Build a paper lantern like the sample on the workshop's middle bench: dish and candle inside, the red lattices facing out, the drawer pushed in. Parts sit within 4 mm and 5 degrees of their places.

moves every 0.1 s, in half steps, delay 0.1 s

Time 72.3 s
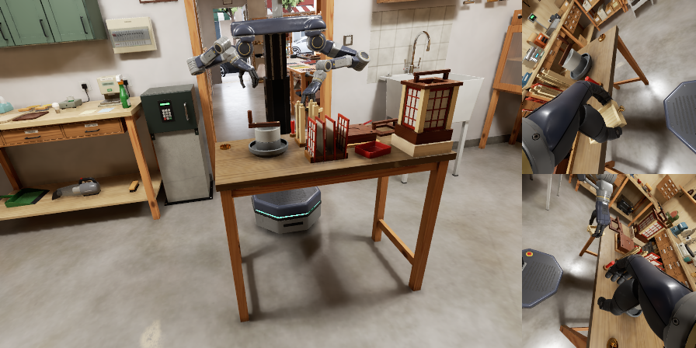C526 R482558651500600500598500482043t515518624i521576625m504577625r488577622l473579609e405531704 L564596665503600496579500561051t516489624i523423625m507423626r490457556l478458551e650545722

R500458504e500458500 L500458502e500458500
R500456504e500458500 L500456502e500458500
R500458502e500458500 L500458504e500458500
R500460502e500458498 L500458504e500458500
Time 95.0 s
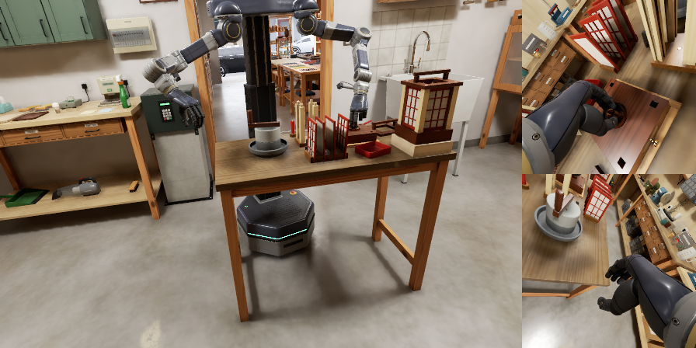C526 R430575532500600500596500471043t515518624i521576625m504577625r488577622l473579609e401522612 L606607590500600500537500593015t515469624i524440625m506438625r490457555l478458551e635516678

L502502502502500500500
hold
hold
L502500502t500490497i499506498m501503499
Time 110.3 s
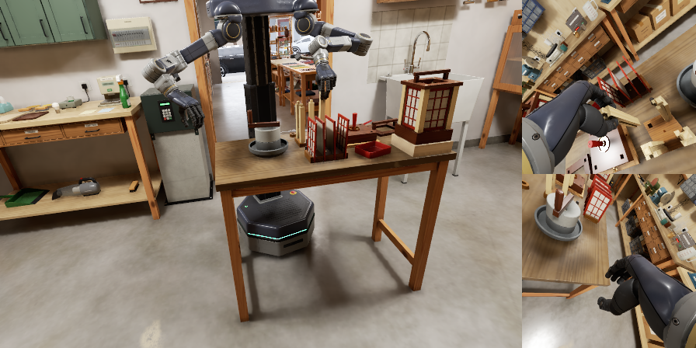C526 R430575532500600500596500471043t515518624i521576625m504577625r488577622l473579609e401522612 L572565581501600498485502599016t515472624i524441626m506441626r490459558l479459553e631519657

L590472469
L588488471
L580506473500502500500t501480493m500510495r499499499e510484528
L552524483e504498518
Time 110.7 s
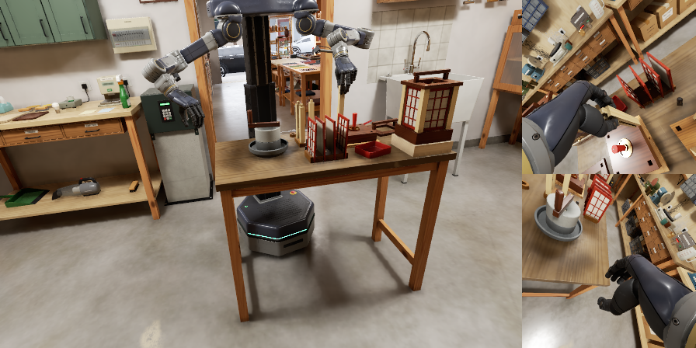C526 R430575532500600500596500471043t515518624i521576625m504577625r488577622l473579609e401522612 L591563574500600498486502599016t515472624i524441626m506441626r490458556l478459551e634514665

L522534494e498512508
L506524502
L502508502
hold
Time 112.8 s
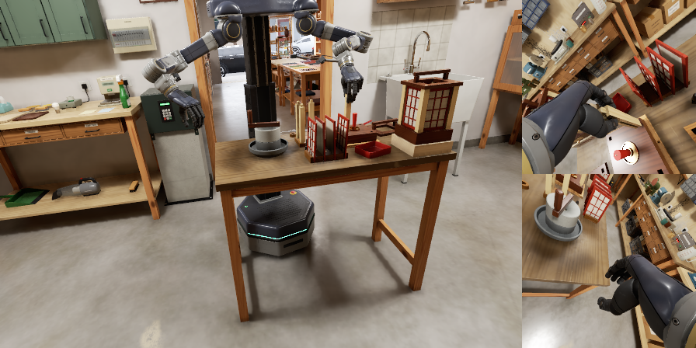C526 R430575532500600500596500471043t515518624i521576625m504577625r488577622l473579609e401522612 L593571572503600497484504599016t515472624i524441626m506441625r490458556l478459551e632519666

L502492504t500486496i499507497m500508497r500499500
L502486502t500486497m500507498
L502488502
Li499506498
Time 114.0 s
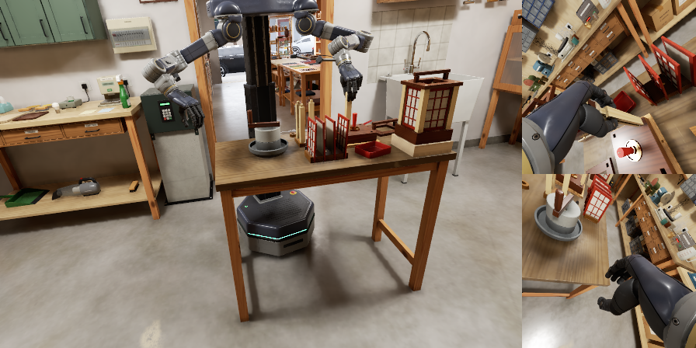C526 R430575532500600500596500471043t515518624i521576625m504577625r488577622l473579609e401522612 L594569572509600498479504598016t514472624i524441625m507441626r490457556l478459551e632519662

hold
hold
L500504502502502500500
L500508504
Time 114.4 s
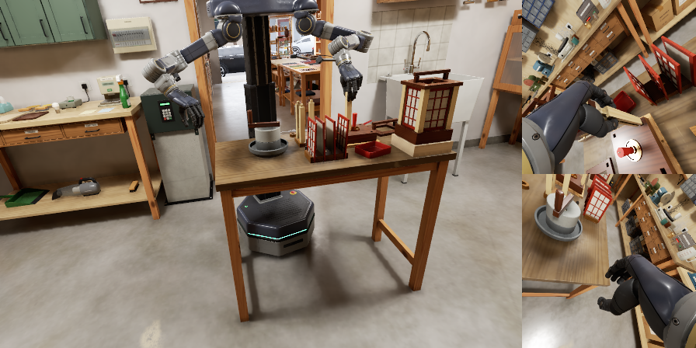C526 R430575532500600500596500471043t515518624i521576625m504577625r488577622l473579609e401522612 L594570572509600498480503598017t514472624i524441625m507441626r490457556l478459551e632519662

L500510504502500498500
L500510504
L500510502500502498500
L502512504t501485496
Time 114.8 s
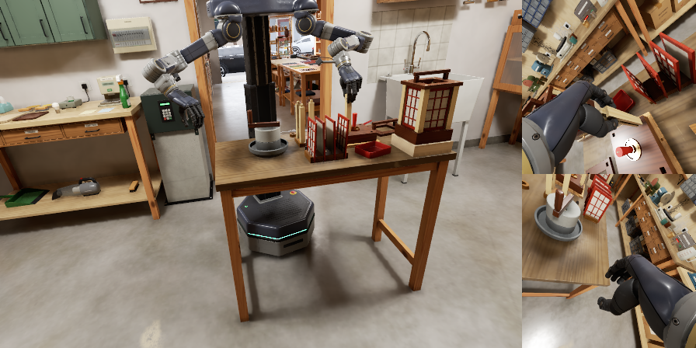C526 R430575532500600500596500471043t515518624i521576625m504577625r488577622l473579609e401522612 L594572572511599499480503598016t514472624i524441625m507441625r490457556l478459551e632519662

L502516504t502483495i499507498m499508497
L502500502500500500500t502481494i499508497m499509496
Lt502480494i498509497m499510496
Lt502480494
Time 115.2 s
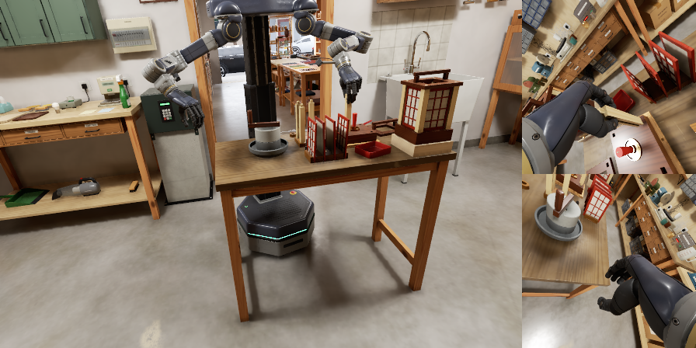C526 R430575532500600500596500471043t515518624i521576625m504577625r488577622l473579609e401522612 L594572572511599499481503598016t514472624i524441625m506441626r490457556l478459551e632520662

hold
hold
hold
Li499509497
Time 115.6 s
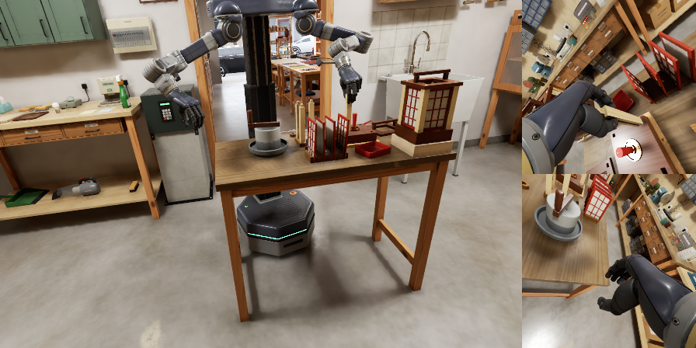C526 R430575532500600500596500471043t515518624i521576625m504577625r488577622l473579609e401522612 L594572572511599499481503598016t514472624i523441625m506441626r490457556l478459551e632520662

L502490502502500500500t502486496i499506498m500507497
L502484502
L500486504
L500494504t501485496m499507497
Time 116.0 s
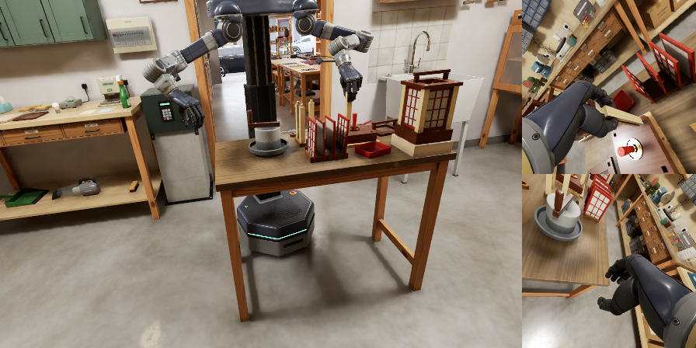C526 R430575532500600500596500471043t515518624i521576625m504577625r488577622l473579609e401522612 L594570572511599500481502598017t515472624i523441625m507441626r490457556l478459551e632518661

hold
hold
L502502502
L500508502498502502500
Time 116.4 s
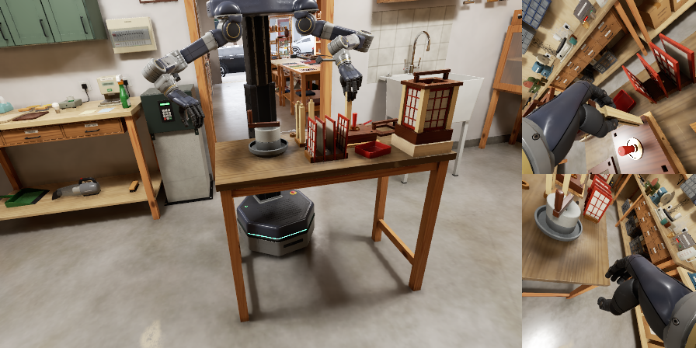C526 R430575532500600500596500471043t515518624i521576625m504577625r488577622l473579609e401522612 L594570572511599500481502598016t515472624i523441625m506441626r490457556l478459551e632518661

L500510502
L500510504500504500500
L500510504
L500510502498502500500
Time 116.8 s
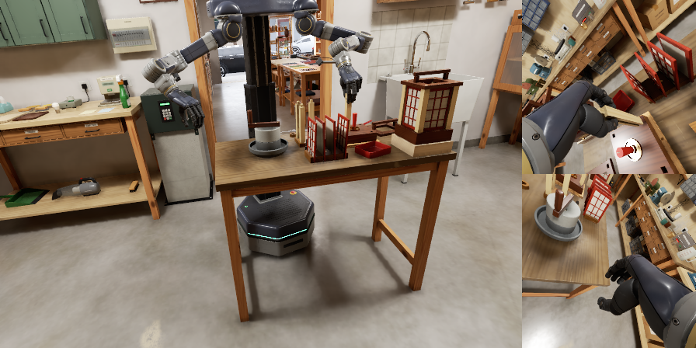C526 R430575532500600500596500471043t515518624i521576625m504577625r488577622l473579609e401522612 L594572572510599499483503599016t514472624i523441625m506441626r490457556l478459551e632520663

L502512502
L502516504t502484496i499508498m500508497
L502518504t502482495i499509497m499509496
L502520504t502480494m499510496
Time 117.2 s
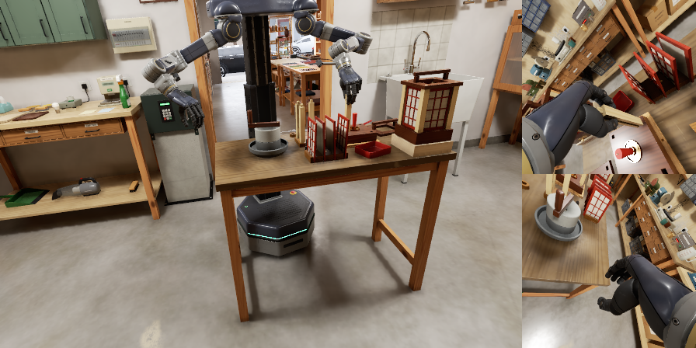C526 R429575532500600500596500471043t515518624i521576625m504577625r488577622l473579609e401522612 L593574572510599498484504599016t514472624i524441626m506441626r490457556l478459551e631521663

L502498502
hold
hold
L500500504
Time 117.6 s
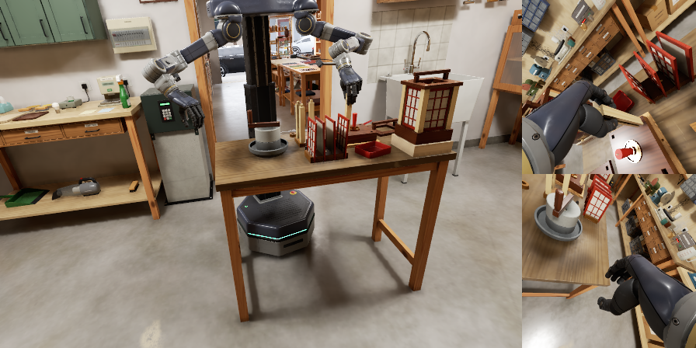C526 R430575531500600500596500471043t515518624i521576625m504577625r488577622l473579609e401522612 L594574572510599499483503599016t514472624i524441625m506441626r490457556l478459551e631521663

hold
L500498504
L500496504t502485496i499507498m500507497
L502486504t502486496i499506498
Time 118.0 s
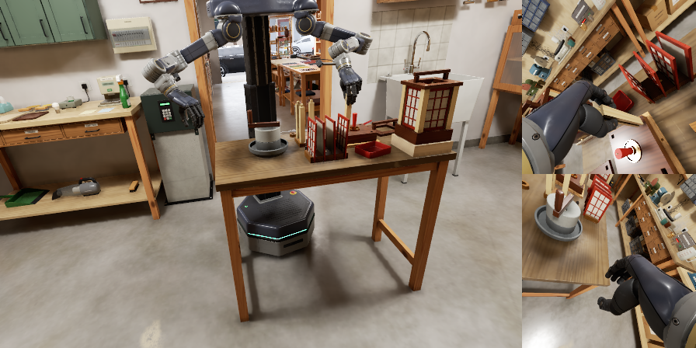C526 R430575532500600500596500471043t515518624i521576625m504577625r488577622l473579609e401522612 L593573572510599498484503599016t514472624i524441626m506441626r490457556l478459551e631521663

L502476502
L500482502
hold
hold
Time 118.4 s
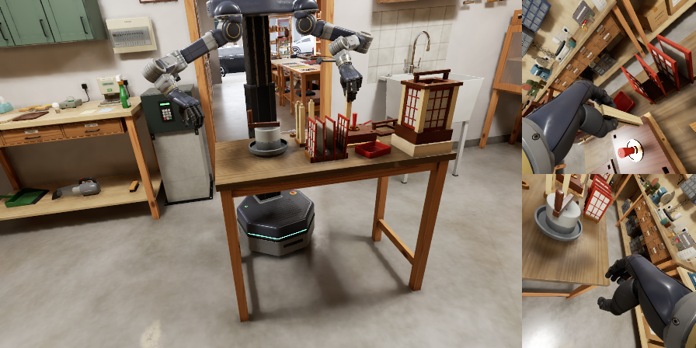C526 R430575532500600500596500471043t515518624i521576625m504577625r488577622l473579609e401522612 L594570572510599498484503599016t514472624i524441626m506441626r490457556l478459551e632520663

hold
L502502502
L502508502
L502510504500502500500
L500510504
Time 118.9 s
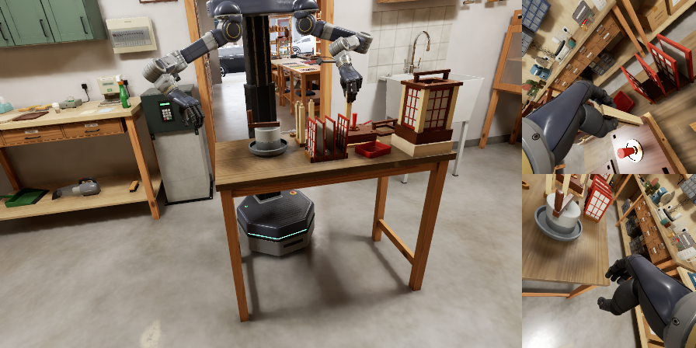C526 R430575532500600500596500471043t515518624i521576625m504577625r488577622l473579609e401522612 L594572572510599498484503599016t514472624i524441626m506441626r490457556l478459551e632520663

L500510502
L500510502
L500510502
L502510502
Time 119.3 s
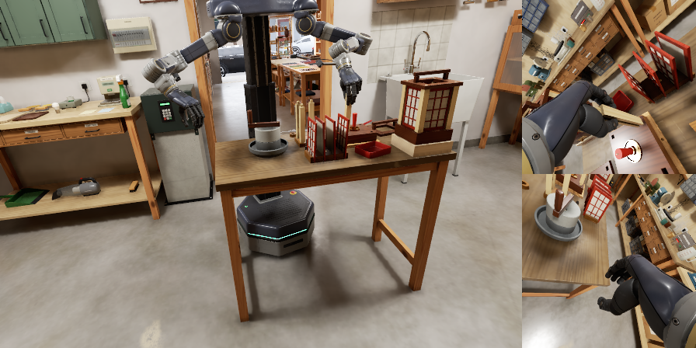C526 R430575532500600500596500471043t515518624i521576625m504577625r488577622l473579609e401522612 L594574572510599498484503599016t514472624i524441626m506441626r490457556l478459551e631522664

L502512504t502485496i498507497
L502514504t503482495i498508497m500508497
L502500502500500500500t503480494i498510496m500510496
hold
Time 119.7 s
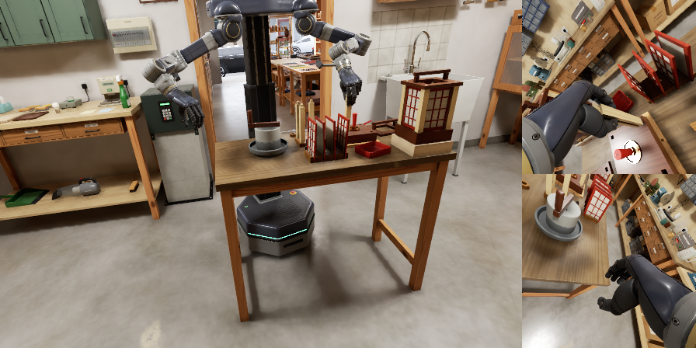C526 R429575532500600500596500471043t515518624i521576625m504577625r488577622l473579609e401522612 L594574572510599498484504599016t514472624i524441625m507441626r490457556l478459551e631522664

hold
hold
hold
hold
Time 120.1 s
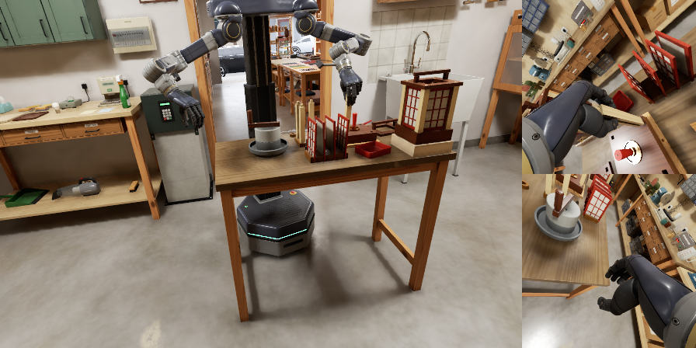C526 R430575532500600500596500471043t515518624i521576625m504577625r488577622l473579609e401522612 L594574572510599498485504599016t515472624i524441625m507441626r490457556l478459551e631522664

Lt503481494i498508497m499509496
L500502504502500500500t502485496i499506498m499507497
L500508504502500498500
L502512504t502484496i499508498
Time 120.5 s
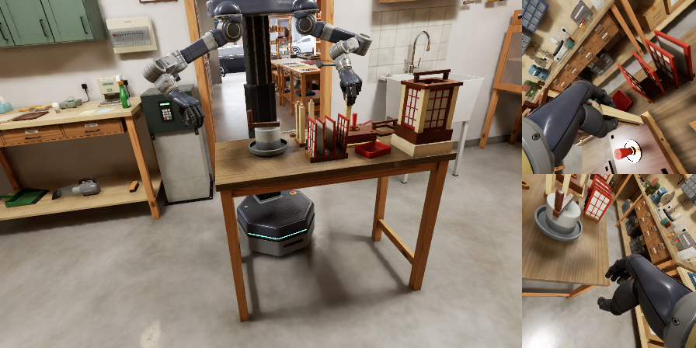C526 R430575532500600500596500471043t515518624i521576625m504577625r488577622l473579609e401522612 L594575572511599499485503599016t515472624i524441625m507441626r490457556l478459551e631522663

L500514506500500498500t502482495i498509497m499509496
Lt503480494i498510497m499510496
hold
hold
L502510502
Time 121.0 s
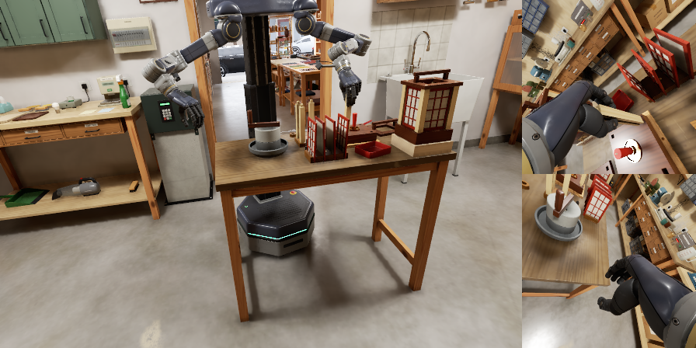C526 R430575532500600500596500471043t515518624i521576625m504577625r488577622l473579609e401522612 L594575572512599498485504599016t514472624i523441625m506441626r490457556l478459551e631523663

L502514502502500498500
L502520500504500498500
hold
L500512502502500500500
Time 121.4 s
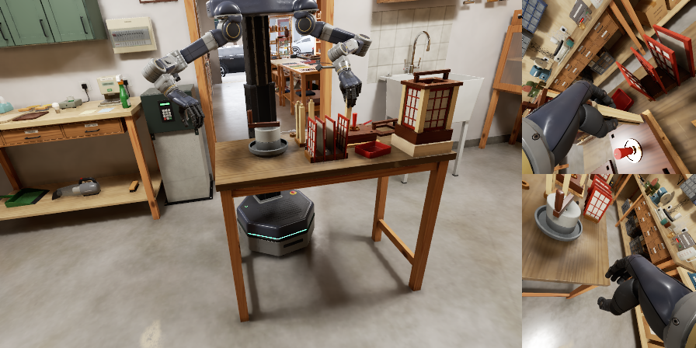C526 R430575532500600500596500471043t515518624i521576625m504577625r488577622l473579609e401522612 L594577572513599500485502599016t514472624i524441625m506441626r490457556l478459551e630523662

hold
hold
hold
L502502504
L500496504500500498500
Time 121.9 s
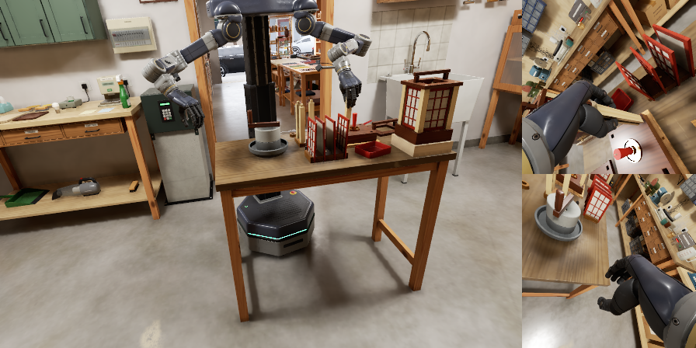C526 R430575532500600500596500471043t515518624i521576625m504577625r488577622l473579609e401522612 L594577572513599500485502599016t515472624i524441626m506441626r490457556l478459551e630523662

L498490504498500494500
L496486504498500492500t502483496i499509497m500508497
L498490504498500494500t501486496i499507497m500506497
L500496504
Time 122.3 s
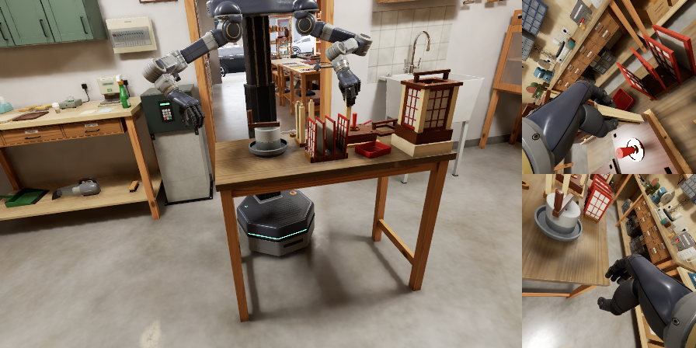C526 R430575532500600500596500471043t515518624i521576625m504577625r488577622l473579609e401522612 L593575572518598500485503599016t515472624i524441626m506441626r490457556l478459551e630522661

hold
hold
hold
L502502502502498500500
L502506500502498498500
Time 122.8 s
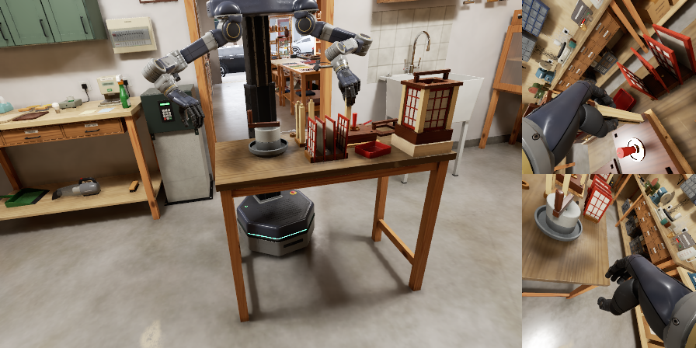C526 R430575532500600500596500471043t515518624i521576625m504577625r488577622l473579609e401522612 L594575572518598500485503599016t515472624i524441625m506441626r490457556l478459551e630522660

L502504500502498498500
L502502502
L502504504
L500508504
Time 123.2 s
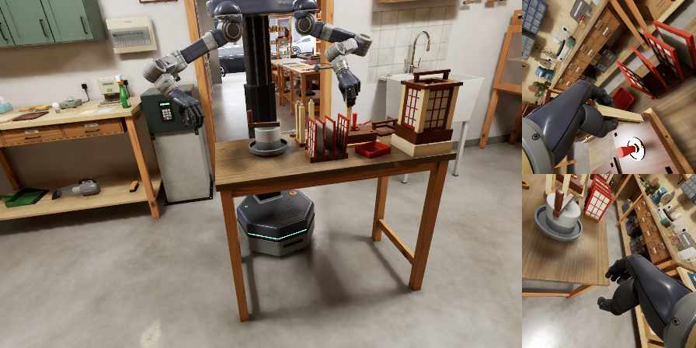C526 R430575532500600500596500471043t515518624i521576625m504577625r488577622l473579609e401522612 L594576572519598501483502599016t515472624i524441625m506441626r490457556l478459551e630523659

L500510504
L500510502e500500498
L502510502e500498498
L502510502
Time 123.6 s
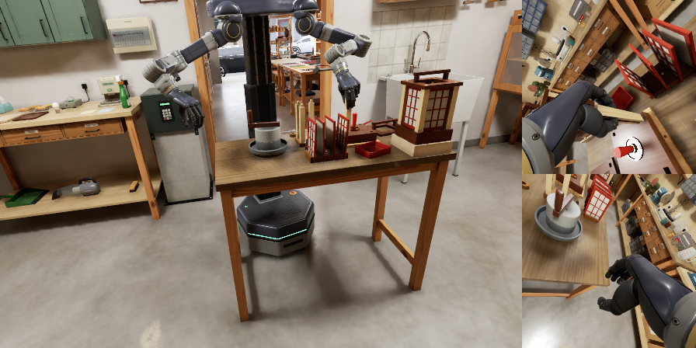C526 R430575532500600500596500471043t515518624i521576625m504577625r488577622l473579609e401522612 L594578572519598501483502599016t515472624i524441625m506441626r490457556l478459551e629523659

L500510502
L500508504
hold
Lt501485496m499507497
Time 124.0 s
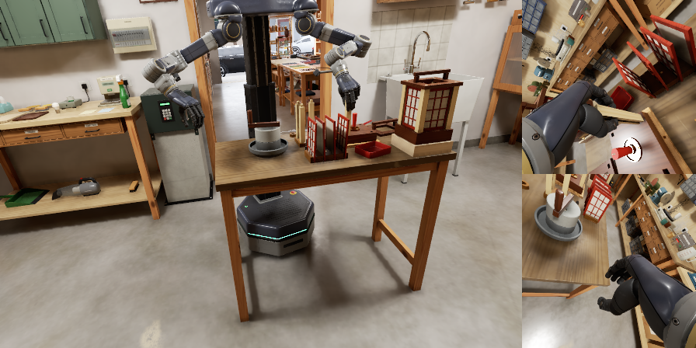C526 R430575532500600500596500471043t515518624i521576625m504577625r488577622l473579609e401522612 L594580572519598501483502599016t515472624i524441625m506441626r490457556l478459551e629524660

L502504502t501483495i499508497m499508497
Lt501481494i498509497m499509496
Lt501480494i498510497m500510496
L502502504t501489497i499505498m500505498
Lt500499500i500501500m500501500
L502500504t500502500i500499500m500499500
L502498502t500503500i500497500m500497500
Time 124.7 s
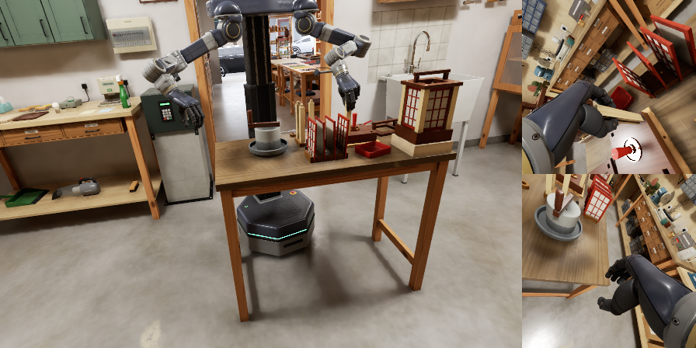C526 R430575532500600500596500471043t515518624i521576625m504577625r488577622l473579609e401522612 L594580572519598501483502599018t515473624i524440625m506440626r490457556l478459551e629524660

L502490502t500503500i500496500m500496500
L500470504t500506500i500491500m500490500r500501502l500501501
L500452504t500510500i500486500m500486500r500502503l500501503
L500440502t500506500r500502507l501502504e512468492
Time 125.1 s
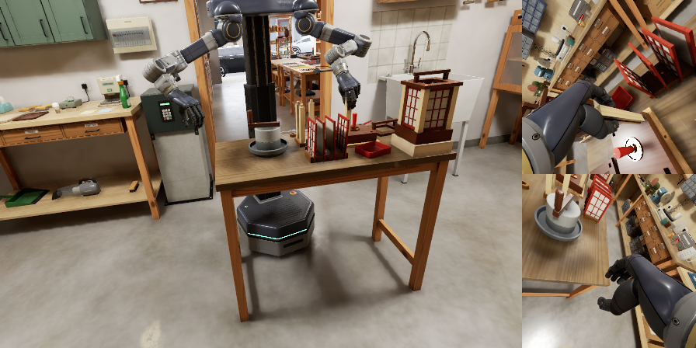C526 R430575532500600500596500471043t515518624i521576625m504577625r488577622l473579609e401522612 L594576572519598501483502599030t515478624i524433625m506433626r490457557l478459551e630522659

L494436504500506500500r500500505l501501505e512464492
L478438508500520502500r500501503l500501503e512464498
L462448512500536506500r500500502l500500502e514468510
L446468517500552508500m500500499r500500502l500500502e512476518
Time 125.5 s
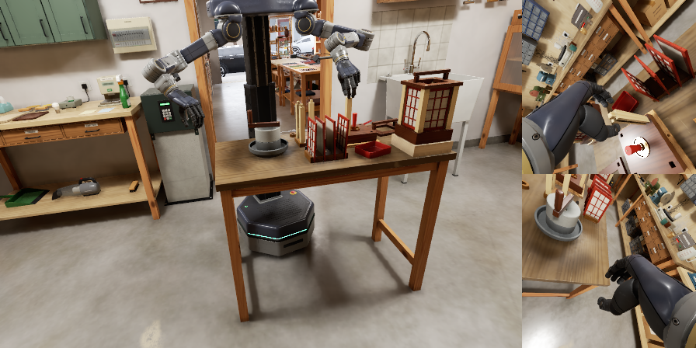C526 R430575532500600500596500471043t515518624i521576625m504577625r488577622l473579609e401522612 L590563573518598499494502600044t514483624i524424625m506424626r490459563l478461556e633514659

L436484519500562508500r500500502e510482518
L434494519502564508500r500500502l501500502e506484508
L434500519502564508500e502486498
L432504517504566508500r500501501
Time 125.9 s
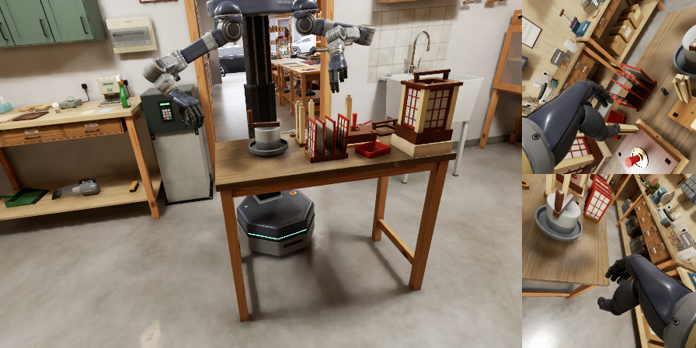C526 R430575532500600500596500471043t515518624i521576625m504577625r488577622l473579609e401522612 L576559576511599494539502592044t514483624i524424625m506424625r490459565l479461559e634510661

L432506517504566508500l500500501
L434508517504564506500
L432510519506564506500
L432514519506566506500
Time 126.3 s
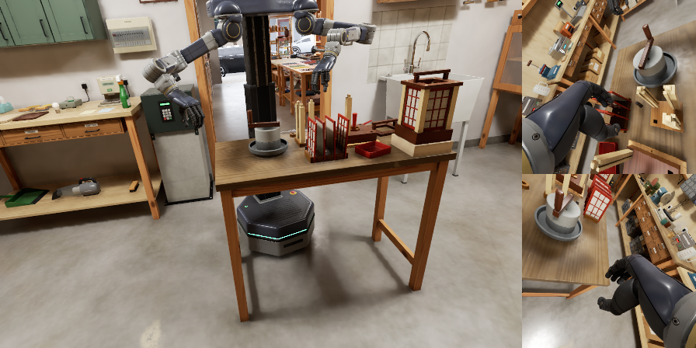C526 R430575532500600500596500471043t515518624i521576625m504577625r488577622l473579609e401522612 L560561580503600494578502563044t515483624i524424625m506424625r490460566l479461560e632511654

L434522517506564504500
L436534515506560502500e463524436
L450544513506548502500e465524448
L474546510504526502500e476524474
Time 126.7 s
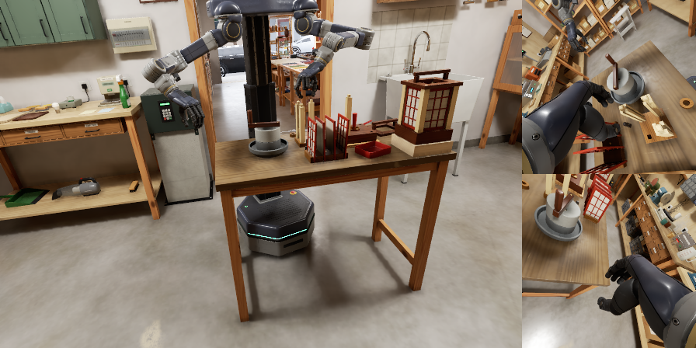C526 R430575532500600500596500471043t515518624i521576625m504577625r488577622l473579609e401522612 L546567583498600499598502521044t515483624i524424625m506424625r490460566l479461560e625516641

L494536506
L502518504
L504504504498500500500
hold
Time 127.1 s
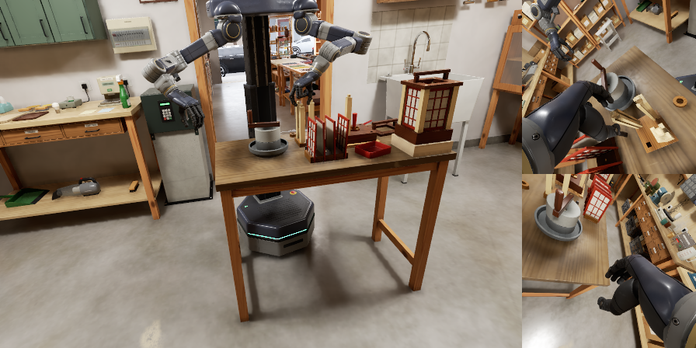C526 R430575532500600500596500471043t515518624i521576625m504577625r488577622l473579609e401522612 L544574583497600500599503514044t515483624i524424625m506424625r490460566l479461560e623519641

L500498502
hold
L500500502t500497500i500503500m500503500
L502510502t500495500i500505500m500504500
